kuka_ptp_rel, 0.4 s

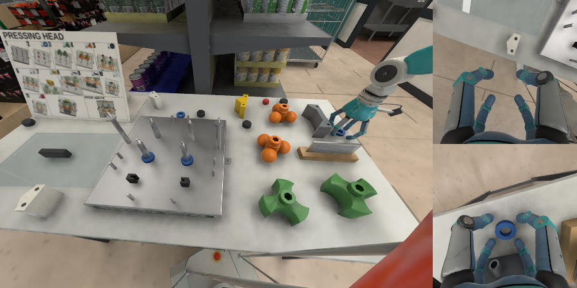R joints 19 75 -62 71 91 -45 -94, 299 -615 832, 0 1 -100, 0 100 1, 54, tips 0 -34 123, 34 0 123, 0 34 123, -33 0 123. L joints 48 73 -64 116 -104 76 -1, 382 342 1016, 1 0 -100, 58 -81 1, 54, tips 0 34 123, 34 0 123, 0 -34 123, -34 0 123. Torso joints 623. Base. Head -25 50. Camera 145 -32 1212, 58 -27 -77, -42 -91 0

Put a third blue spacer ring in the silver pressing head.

R: PTP_REL {A1 -0.09, A2 1.23, A3 0.11, A4 1.81, A5 -0.26, A6 -0.17, A7 1.02}
R: GRIP(25.0)
R: SET_thumb({thumb_x 0.0, thumb_y 15.9, thumb_z 0.1})
R: SET_index({index_x -16.7, index_y 0.0, index_z 0.0})
R: SET_middle({middle_x 0.0, middle_y -15.7, middle_z -0.1})
R: SET_ring({ring_x 16.3, ring_y 0.0, ring_z -0.2})
L: PTP_REL {A1 -0.08, A2 0.12, A3 0.02, A4 0.04, A5 0.01, A6 -0.11, A7 -0.08}
L: GRIP(54.3)
